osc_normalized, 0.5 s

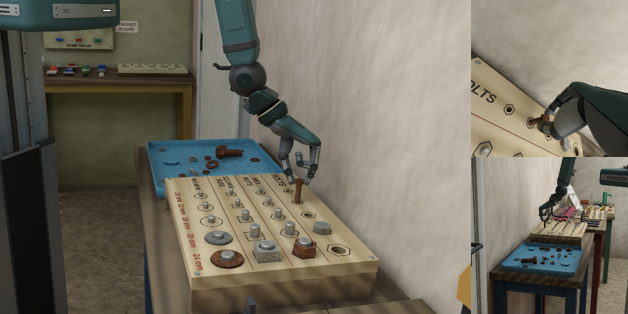R 626 96 129, 9 -15 -98, 93 37 3, 6, tips 17 32 124, 15 62 125, 6 43 67. Base. Camera 817 -826 486, -32 89 -32, 93 36 5

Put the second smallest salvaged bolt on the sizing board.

[0.004, -0.001, -0.193, 0.062, 0.033, -0.095, 1.00, -0.007, -0.005, -0.001, 0.000, 0.000, 0.000, 0.001, -0.003, 0.009, 0.000, 0.000, 0.000]
